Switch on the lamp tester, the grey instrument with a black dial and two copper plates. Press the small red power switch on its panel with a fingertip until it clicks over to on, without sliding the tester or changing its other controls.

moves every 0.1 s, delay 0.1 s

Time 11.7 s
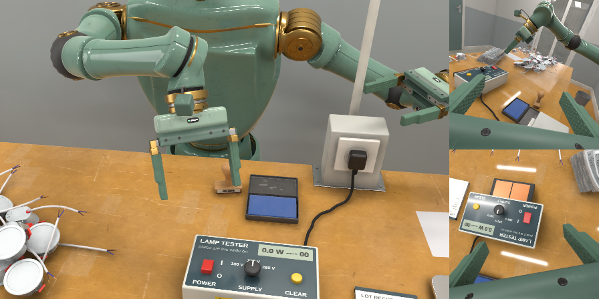C536 R488625398514586452404500471110e424597465 L573612447406507466465496594110e613649525

hold
hold
hold
hold
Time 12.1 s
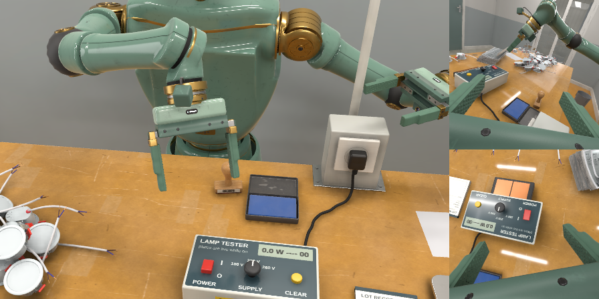C536 R488623399514587452404500471110e423595466 L573612447406507466465496594110e613649525

hold
hold
hold
hold
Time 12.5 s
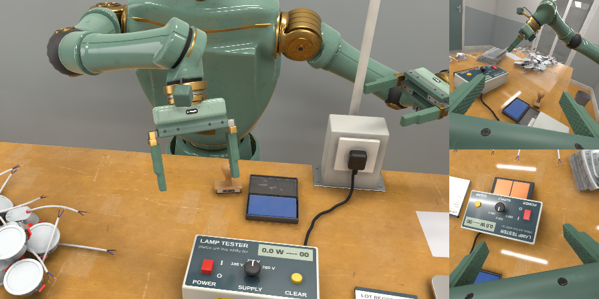C536 R488623399514587452404500471110e423595466 L573612447406507466465496594110e613649525

hold
hold
hold
hold
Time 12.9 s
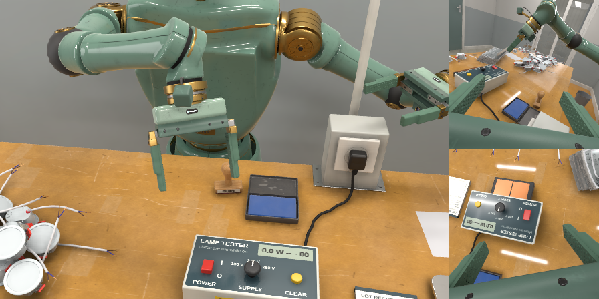C536 R488623399514587452404500471110e423595466 L573612447406507466465496594110e613649525

done
